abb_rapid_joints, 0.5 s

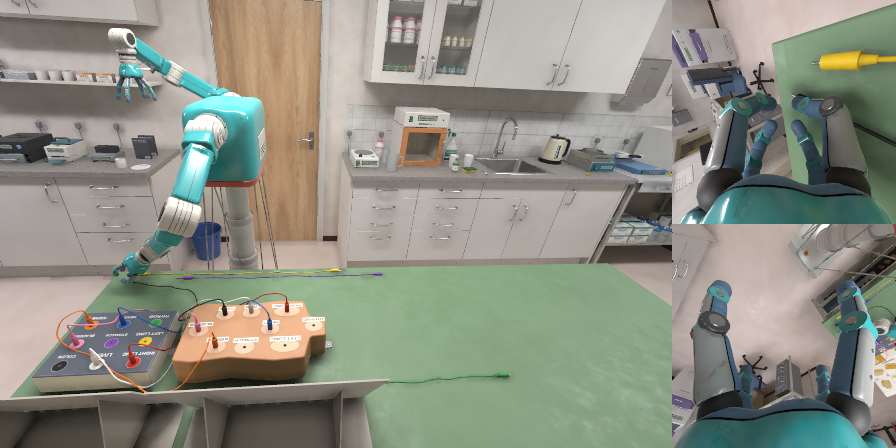R joints 104 45 -53 91 113 -115 -13, 398 -125 1448, -1 0 -100, 0 100 0, 126, tips 0 -73 123, 72 0 123, 0 72 123, -72 0 123. L joints 0 63 -56 106 147 30 -41, 354 366 894, 75 -14 -64, -58 -60 -55, 27, tips 0 21 123, 20 0 123, 0 -20 123, -21 0 123. Torso joints 667. Base. Camera -309 1350 1625, -10 -88 -47, -100 9 5
T_ROB_R: MoveAbsJ [104.1,44.8,-53.4,90.6,112.9,-115.3,-13.2], vmax, fine, tool0;
T_ROB_R: g_MoveTo 126.1;
T_ROB_R: Set_thumb [0.0,-72.6,123.2];
T_ROB_R: Set_index [72.4,0.0,123.3];
T_ROB_R: Set_middle [0.0,72.4,123.3];
T_ROB_R: Set_ring [-72.4,0.0,123.3];
T_ROB_L: MoveAbsJ [-0.3,62.8,-56.2,105.6,146.5,29.7,-41.0], vmax, fine, tool0;
T_ROB_L: g_MoveTo 27.4;
T_ROB_L: Set_thumb [0.0,20.7,123.1];
T_ROB_L: Set_index [20.1,0.0,123.2];
T_ROB_L: Set_middle [0.0,-20.2,123.0];
T_ROB_L: Set_ring [-20.7,0.0,123.3];
Set_torso [667.4];
Set_base [0.0,0.0,0.0];

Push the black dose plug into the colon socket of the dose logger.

T_ROB_R: MoveAbsJ [104.1,44.7,-53.4,90.3,112.8,-115.3,-13.3], vmax, fine, tool0;
T_ROB_R: Set_thumb [0.0,-72.5,123.2];
T_ROB_R: Set_middle [0.0,72.3,123.3];
T_ROB_L: MoveAbsJ [-1.0,58.1,-55.6,99.3,141.9,26.9,-39.1], vmax, fine, tool0;
T_ROB_L: g_MoveTo 19.6;
T_ROB_L: Set_thumb [0.0,16.2,122.9];
T_ROB_L: Set_index [15.6,0.0,123.2];
T_ROB_L: Set_middle [0.0,-15.7,123.0];
T_ROB_L: Set_ring [-15.7,0.0,123.3];
